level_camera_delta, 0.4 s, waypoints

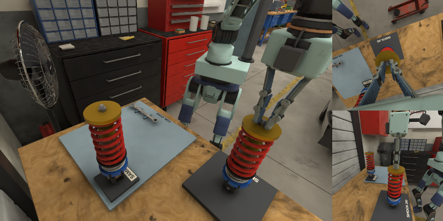R 243 234 308, 1 100 0, 63 -1 -77, 16. Base. Camera 552, 3 59 81, 100 -5 0

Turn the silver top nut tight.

R501500500501604499484 B500500500
